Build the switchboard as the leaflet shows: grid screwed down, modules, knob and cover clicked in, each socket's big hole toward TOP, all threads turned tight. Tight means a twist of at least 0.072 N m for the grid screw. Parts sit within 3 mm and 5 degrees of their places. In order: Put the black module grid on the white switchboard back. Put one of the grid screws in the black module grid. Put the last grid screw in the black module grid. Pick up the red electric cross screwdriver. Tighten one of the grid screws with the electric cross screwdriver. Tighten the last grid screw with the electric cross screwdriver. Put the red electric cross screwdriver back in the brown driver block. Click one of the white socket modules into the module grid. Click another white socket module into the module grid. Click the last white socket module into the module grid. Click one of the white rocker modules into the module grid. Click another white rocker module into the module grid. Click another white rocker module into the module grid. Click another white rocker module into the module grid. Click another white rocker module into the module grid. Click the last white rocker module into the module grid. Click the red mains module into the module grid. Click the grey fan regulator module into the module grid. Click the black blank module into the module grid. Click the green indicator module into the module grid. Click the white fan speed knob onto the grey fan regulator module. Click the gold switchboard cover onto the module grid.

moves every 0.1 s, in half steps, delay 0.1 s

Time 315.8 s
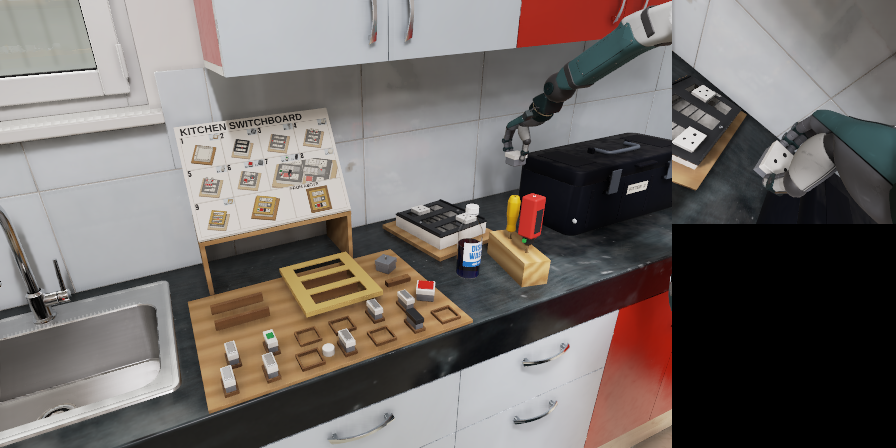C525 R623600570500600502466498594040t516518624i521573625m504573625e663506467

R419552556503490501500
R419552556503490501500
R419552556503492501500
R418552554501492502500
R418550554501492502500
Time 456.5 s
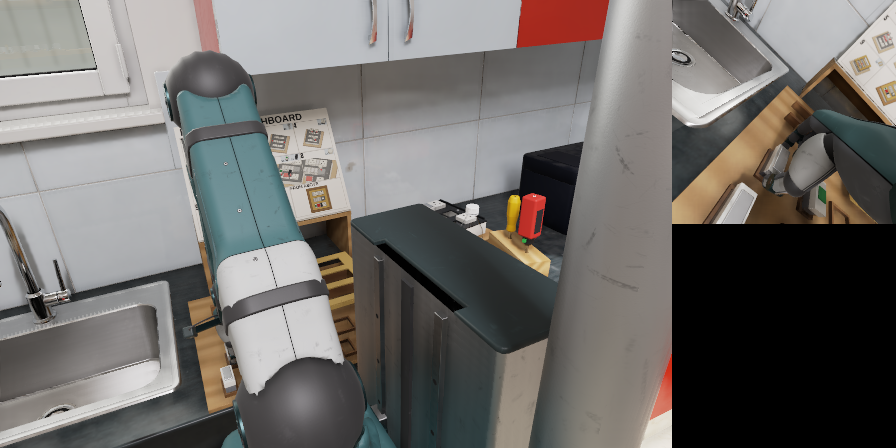C525 R434653430499600501461499592026t515517624i515573626m506543572e461518376

Rm500500497
Rm500500497
R500496500m500500497
R500488500
R501474498m500500497
R501458498
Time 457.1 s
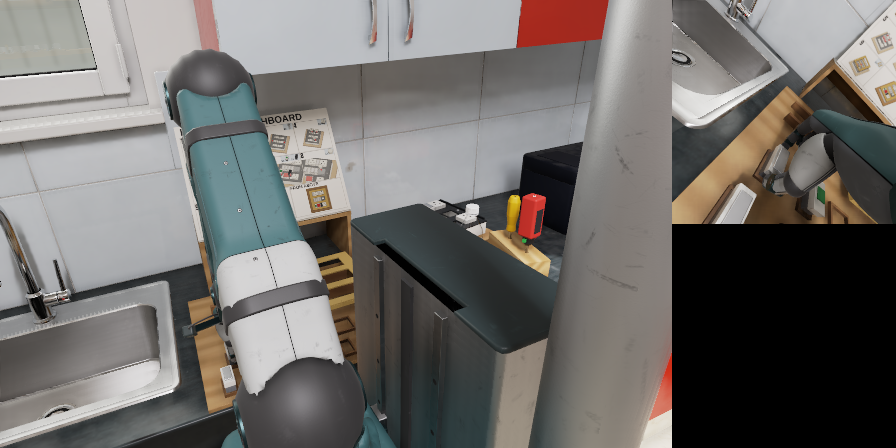C525 R434652430499600501461499592026t515517624i515573626m506544567e462517375

R499442502
R498428503
R487426516500498500500
R472432539
R456440560500496500500
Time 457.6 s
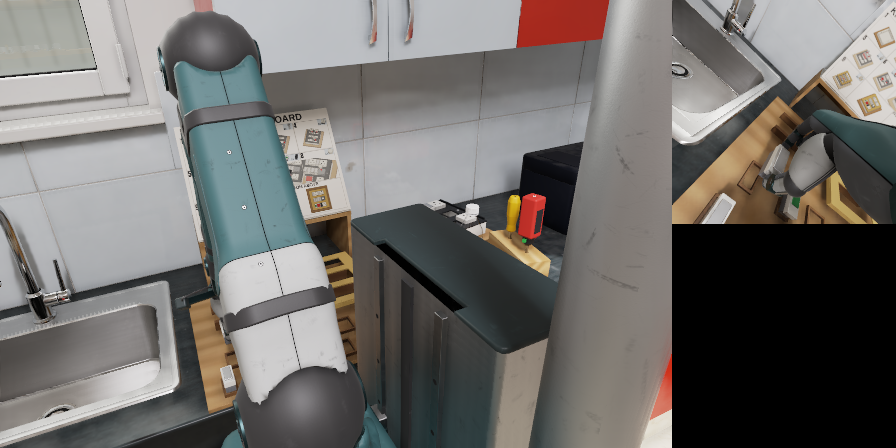C525 R433636431498600501461498592026t515517624i515573626m506544565e466508365

R447448573
R444452578500496500500
R444454578500496500500
R444454575
R446456572500498500500
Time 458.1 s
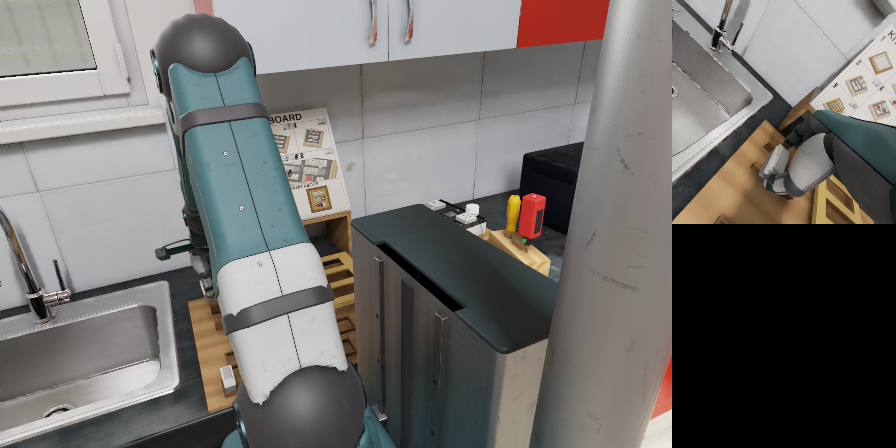C525 R420622449499600500458499591026t515517624i515573626m506544565e463509366

R454462563502498501500
R466472549502498501500
R479482529
R491492511
hold
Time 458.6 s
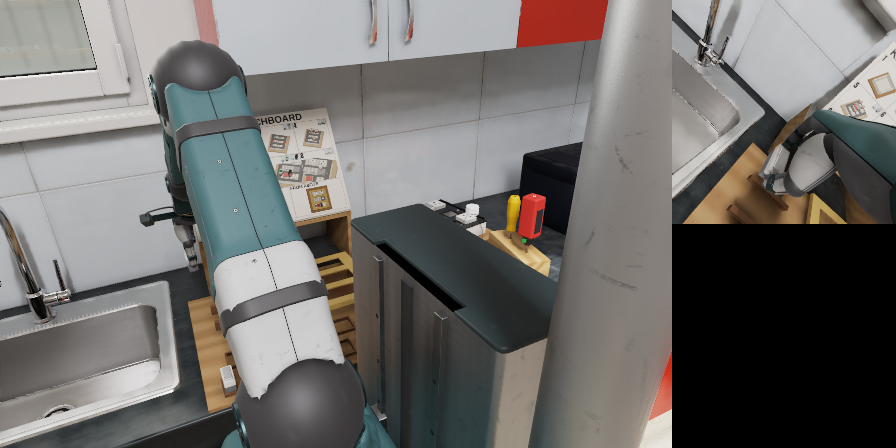C525 R409614464499600500456499590026t515517624i515573626m506544565e460515372

hold
R500500500
hold
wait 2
B499500500
B495500500
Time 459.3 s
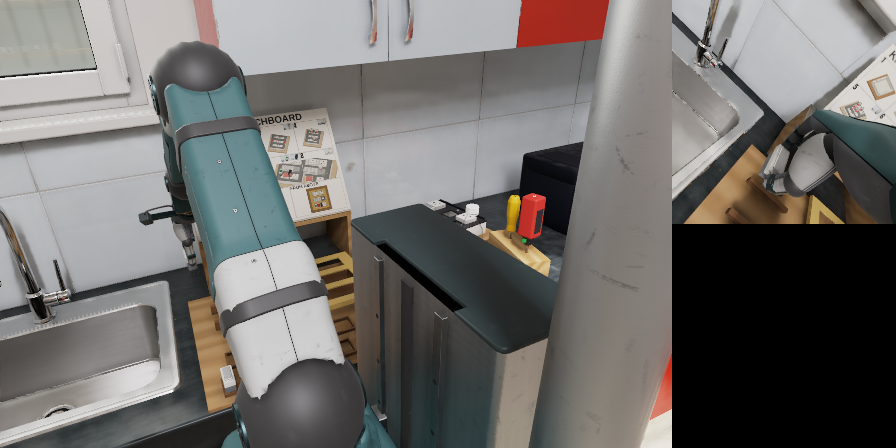C525 R409614464498600501457499590026t515517624i515573626m506544565e459515372

B489500500
B483500500
B478500500
B472500500
B466500500
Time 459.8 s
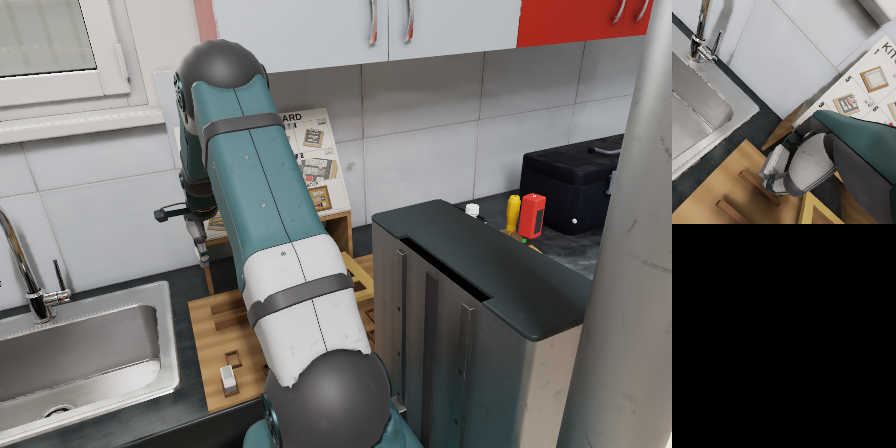C525 R416614467498600501456499590026t515517624i515573626m506544565e465515375

B461500500
B457500500
B452500500
B447500500
B443500499
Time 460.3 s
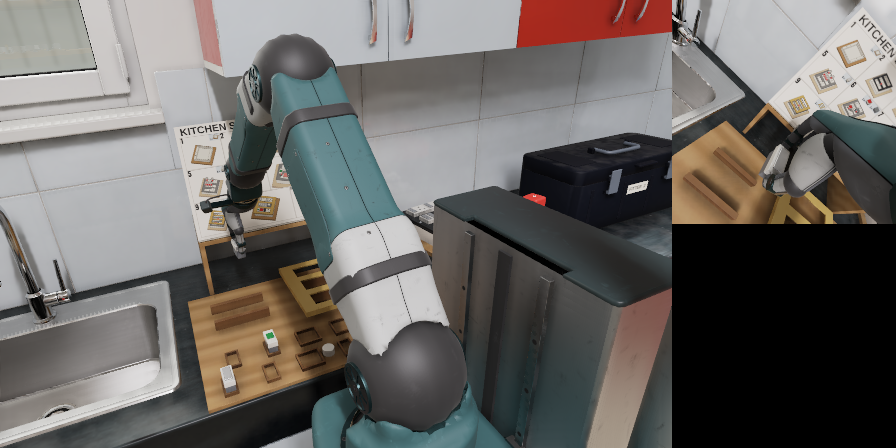C525 R437614476499600501456499590026t515517624i515573626m506544565e485515383

B439500499
B436500500
B433500500
B430500500
B428500500
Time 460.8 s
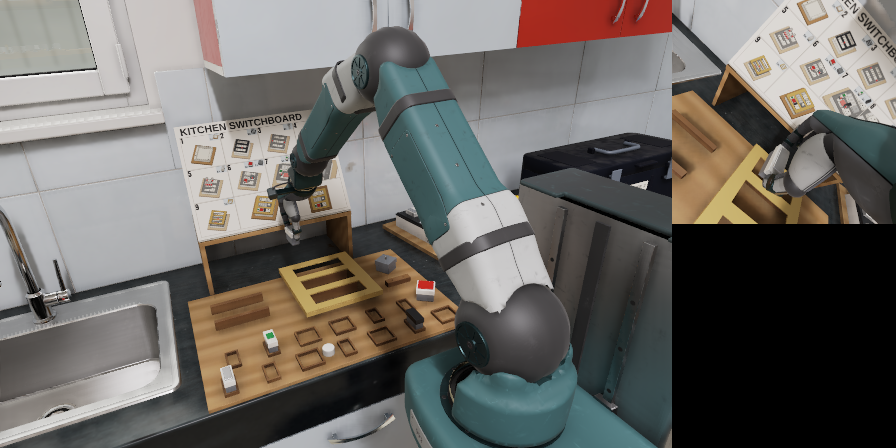C525 R468614489498600501457499590026t515517624i515573626m506544565e515515396

B427500500
B425500499
B424500499
B423500500
B423500500
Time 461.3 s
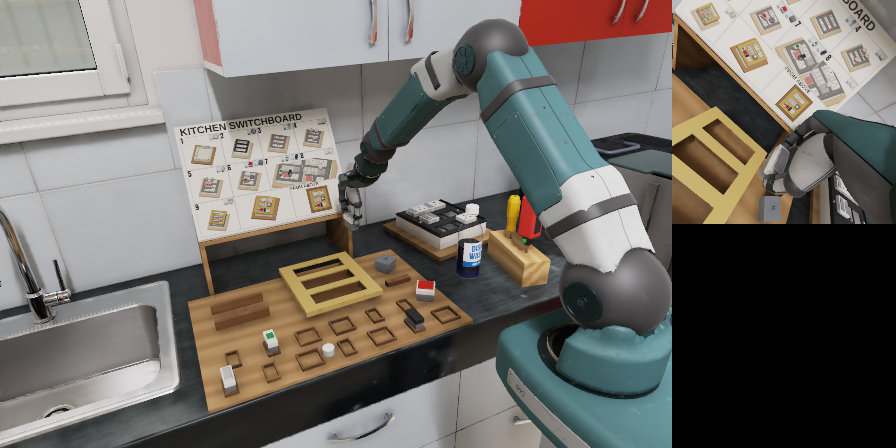C525 R504614505498600501457499590026t515517624i515573626m506544565e550515412

B424500500
B426500499
B426500499
B428500500
B430500500
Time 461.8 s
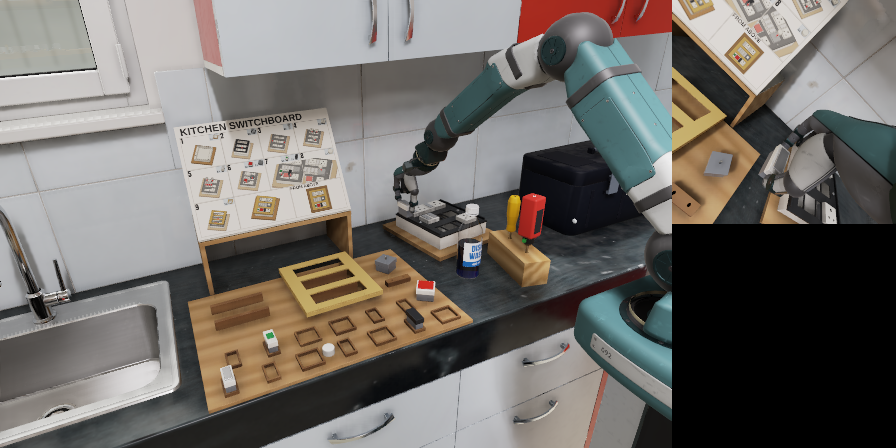C525 R541614521498600501457499590026t515517624i515573626m506544565e587515428

B433500500
B436500500
B440500500
B443500499
B447500499
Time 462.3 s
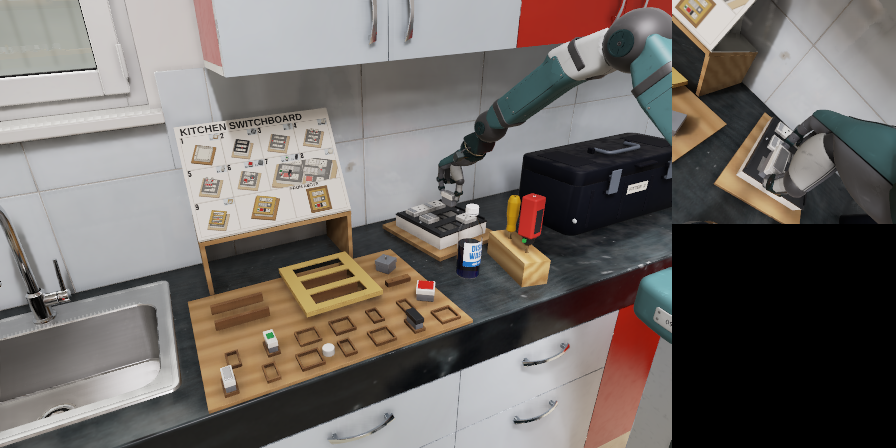C525 R572614535498600501457499590026t515517624i515573626m506544565e619515441

B452500500
B457500500
B461500500
B466500500
B472500500
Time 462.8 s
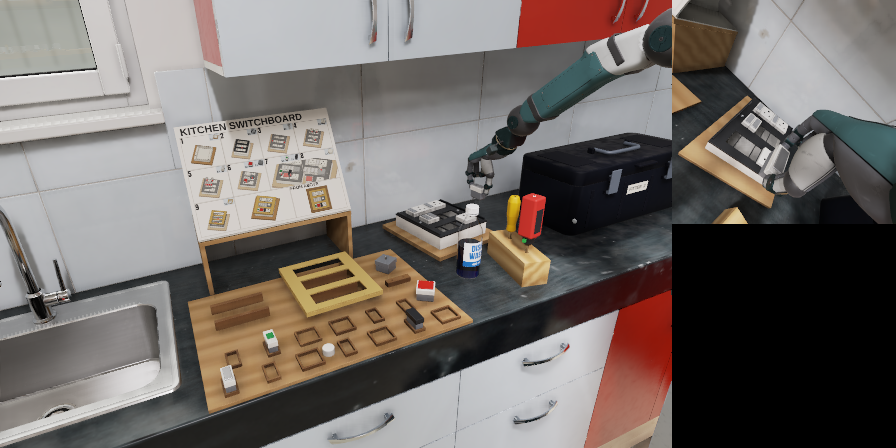C525 R594614544498600501457499590026t515517624i515573626m506544565e642515451

B478500500
B484500500
B489500500
hold
hold
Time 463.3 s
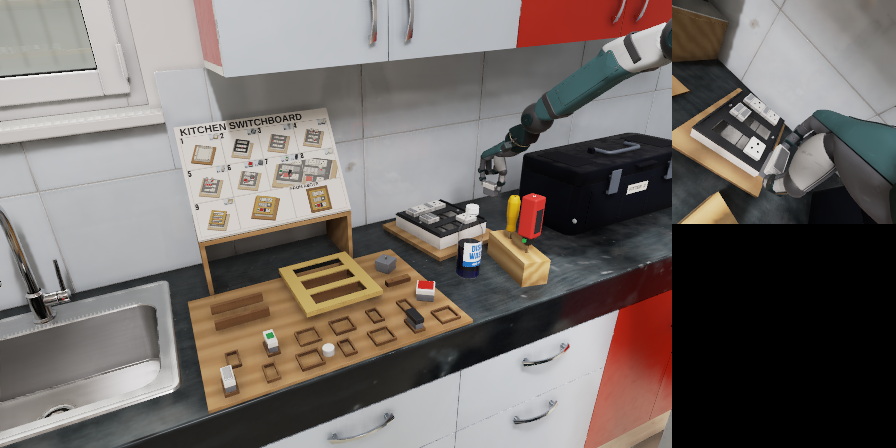C525 R602614548498600501457499590026t515517624i515573626m506544565e652515455

hold
hold
hold
hold
hold
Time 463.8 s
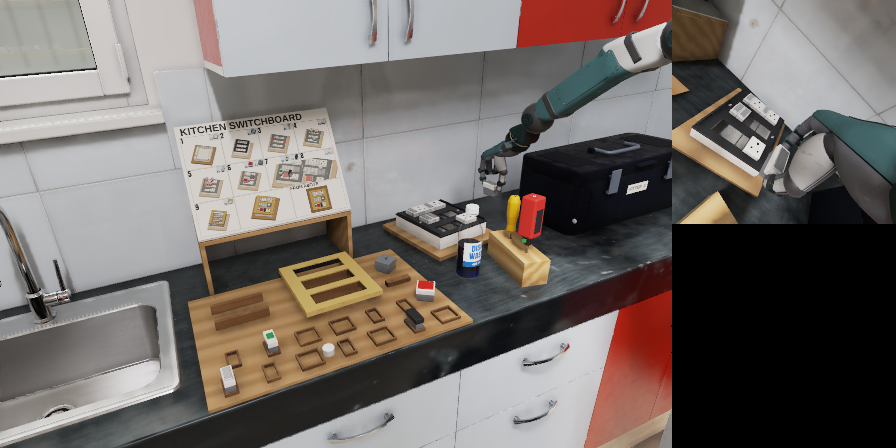C525 R602614548498600501457499590026t515517624i515573626m506544565e652515456

R484506514
R467514529500498500500
R447522545500496500500
R434528555500494500500
R428530560502494501500
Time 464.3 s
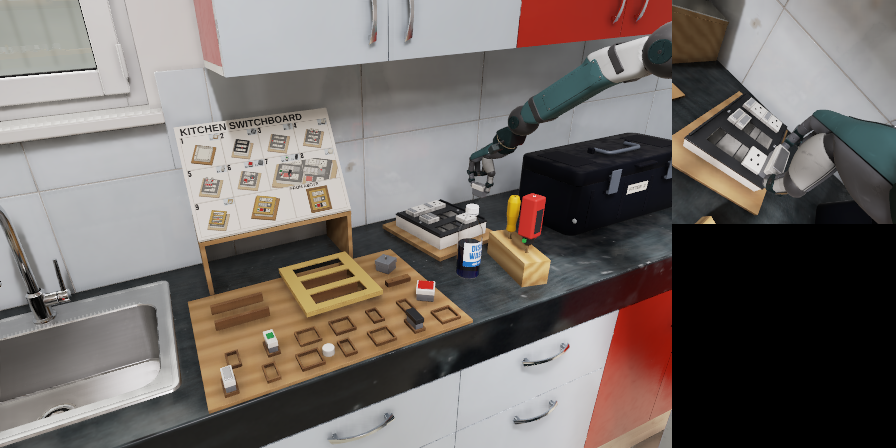C525 R594617555498600500455499589026t515517624i515573626m506544565e648521460

R425530564
R427530562502496501500
R432528558502496501500
R445522545503496502500
R461514532
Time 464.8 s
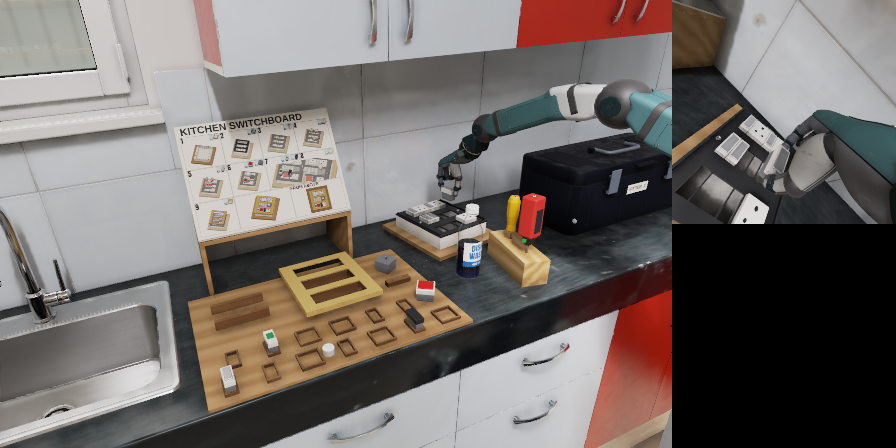C525 R576625570498600500451499587026t515517624i515573626m506544565e638546472

R479506518
hold
hold
hold
hold
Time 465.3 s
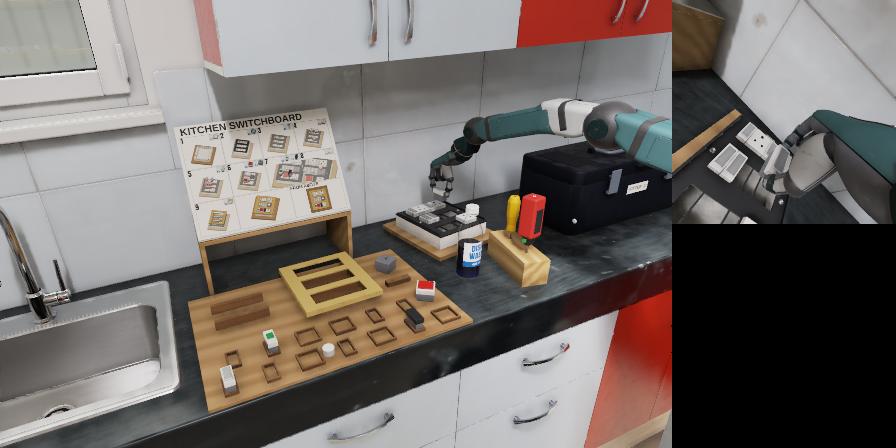C525 R572626573497600501451498587026t515517624i515573626m506544565e635557475

hold
hold
R497512493
R491526487500498500500
R488540485
R488544485500498500500
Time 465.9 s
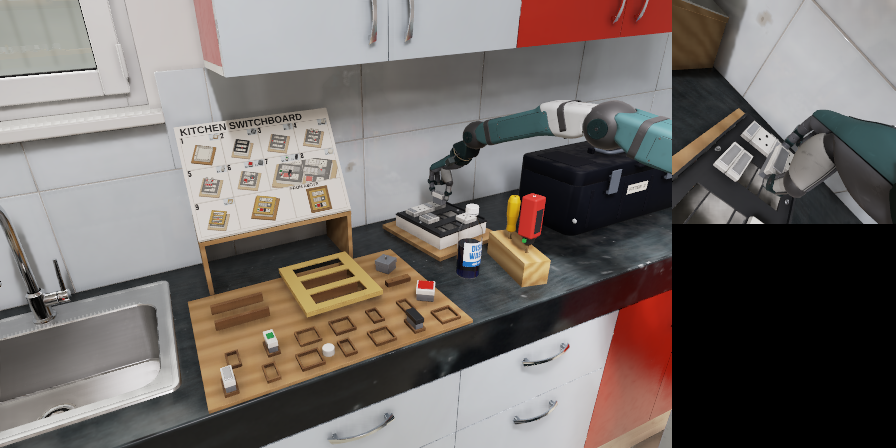C525 R571630572497600501450498587026t515517624i515573626m506544565e635557475

R493540488
R496530495
R498524499
R498520499
R498518499500500500500
